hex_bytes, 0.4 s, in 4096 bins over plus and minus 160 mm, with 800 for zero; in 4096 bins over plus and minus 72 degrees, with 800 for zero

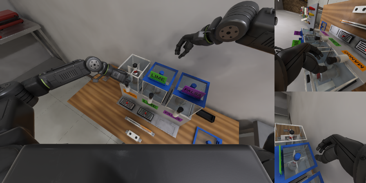R 199 278 387, -21 98 1, -18 -5 98, 12, tips 12 27 104, 20 52 105, 6 52 105, -9 34 55, -18 33 50. L -78 450 373, 28 82 51, -86 -3 51, 30, tips 12 -18 105, 20 -61 106, 5 -60 105, -9 -35 50, -18 -34 46. Base. Head 0 57. Camera 763, 0 84 54, 100 0 0

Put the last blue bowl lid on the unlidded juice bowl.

8047FD7FE800800800D88800800800800800800800800800800800800800800800917A1251A8008008009FE80080080080380C7F380080080080180081F80881381F800800800800800
